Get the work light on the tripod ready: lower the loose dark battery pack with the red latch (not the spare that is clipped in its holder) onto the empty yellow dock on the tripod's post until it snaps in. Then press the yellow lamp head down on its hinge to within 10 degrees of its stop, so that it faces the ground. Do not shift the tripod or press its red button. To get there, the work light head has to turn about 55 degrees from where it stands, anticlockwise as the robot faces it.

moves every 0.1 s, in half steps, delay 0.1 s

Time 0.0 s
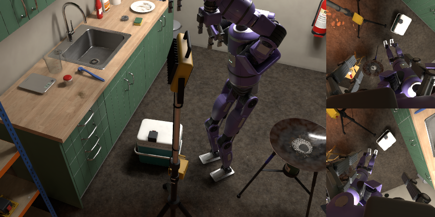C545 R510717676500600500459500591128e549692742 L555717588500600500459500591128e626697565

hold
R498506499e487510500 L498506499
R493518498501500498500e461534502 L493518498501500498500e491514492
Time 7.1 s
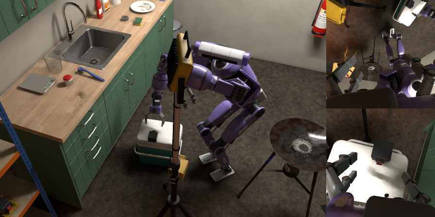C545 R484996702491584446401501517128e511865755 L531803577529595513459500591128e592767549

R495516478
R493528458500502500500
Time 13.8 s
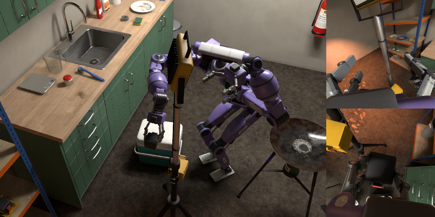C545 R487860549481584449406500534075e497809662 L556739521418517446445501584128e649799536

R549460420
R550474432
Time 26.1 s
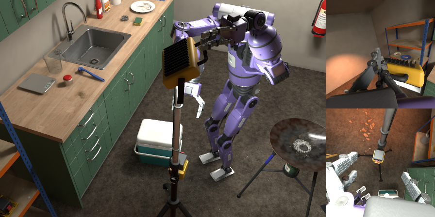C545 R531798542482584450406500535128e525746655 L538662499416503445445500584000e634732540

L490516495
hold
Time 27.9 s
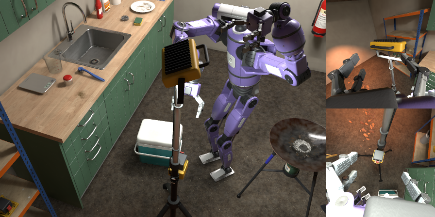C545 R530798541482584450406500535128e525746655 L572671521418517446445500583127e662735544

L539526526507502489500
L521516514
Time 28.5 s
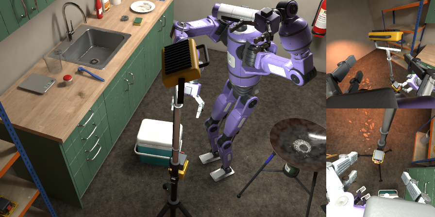C545 R530798541482585450406500535128e525746655 L579675525419524447445500584128e666736546

hold
hold
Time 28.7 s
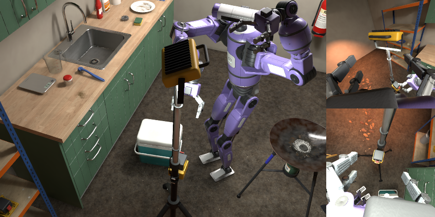C545 R530798541482585450406500535128e525746655 L579675526419524447445500584128e665736546

hold
hold
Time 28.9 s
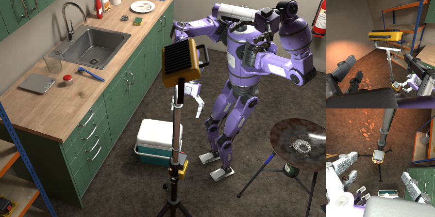C545 R530798541482584450406500535128e525746655 L579675526419524447445500584128e665736546

hold
hold
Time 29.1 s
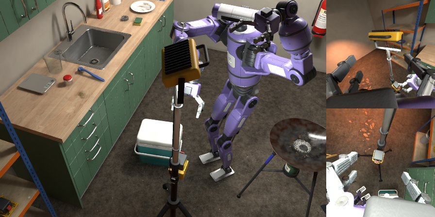C545 R530798541482585450406500535128e525746655 L579675525419524447445500584128e665736546

hold
hold
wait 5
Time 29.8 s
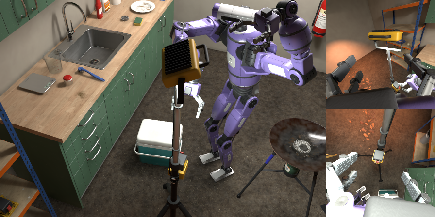C545 R530798541482585450406500535128e525746655 L579675525419524447445500584128e665736546

done
